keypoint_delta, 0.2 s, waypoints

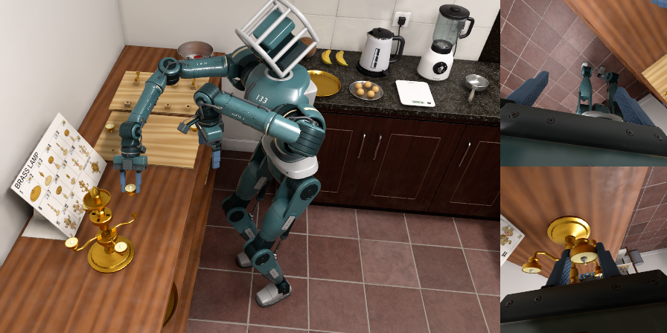R -374 1220 1164, -1 84 -54, 100 -2 -5, 40. L -87 964 1088, 0 100 0, -41 0 91, 110. Base. Camera 1407, 3 68 73, 100 -4 0

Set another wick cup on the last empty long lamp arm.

R513492444509499499489501500 L500500500500500500500501500
